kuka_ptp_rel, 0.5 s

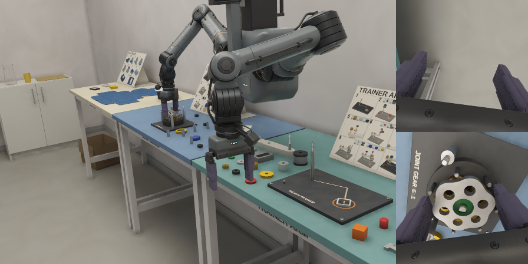R joints -1 123 -40 116 -40 14 -22, 278 -573 72, 1 0 -100, -73 -68 -1, 85. L joints 1 113 -14 100 -74 20 17, 349 600 172, 0 0 -100, 99 13 0, 94. Torso joints 398. Base. Camera 652 1496 601, -23 -93 -30, -96 26 -7

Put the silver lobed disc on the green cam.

R: PTP_REL {A1 -1.25, A2 -1.00, A3 0.80, A4 -0.45, A5 -0.34, A6 -0.88, A7 0.03}
R: GRIP(74.7)
